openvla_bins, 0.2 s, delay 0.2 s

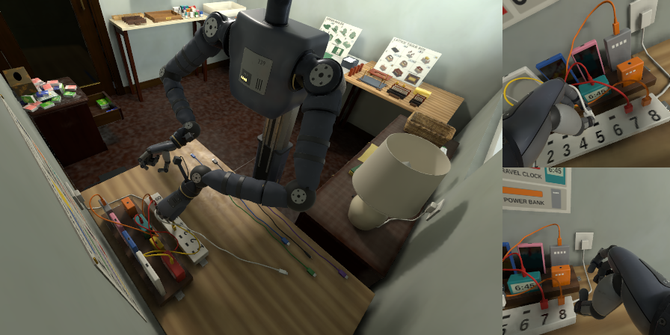R -379 18 913, -28 96 9, -87 -21 -44, 18, tips 17 24 106, 17 70 107, 6 43 74, -10 40 66, -21 39 59. L -305 164 856, -34 51 79, 68 -45 59, 0, tips 14 -38 125, 16 -56 126, 6 -45 63, -10 -43 56, -22 -42 51. Base. Camera 856, 12 -68 -72

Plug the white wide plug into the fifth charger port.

128 128 128 128 128 128 48 128 128 128 128 128 128 128 128 128 128 128 128 128 128 128 128 129 129 127 128 129 1 128 128 128 128 128 128 128 128 128 128 128 128 128 128 128 128 128 128
